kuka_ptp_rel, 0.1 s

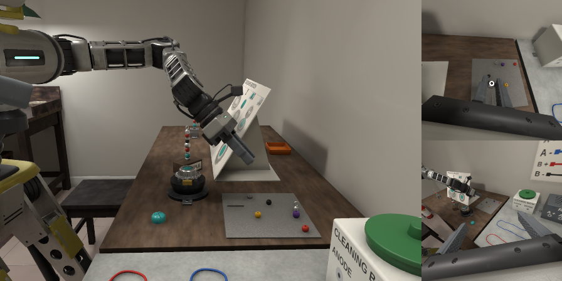R joints -11 47 61 129 -69 89 -28, 321 -336 313, 65 65 -38, 73 -68 9, 110. L joints 94 27 -109 99 -136 58 83, 576 67 121, 69 -10 -71, -14 -99 0, 18. Torso joints 390. Base. Camera 544 -606 346, -8 96 -27, 100 8 0

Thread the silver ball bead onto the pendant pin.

R: PTP_REL {A1 0.04, A2 0.10, A3 -0.02, A4 -0.06, A5 0.03, A6 -0.02, A7 0.05}
L: PTP_REL {A1 1.86, A2 4.44, A3 -0.30, A4 4.68, A5 0.59, A6 2.21, A7 1.25}
L: GRIP(9.9)
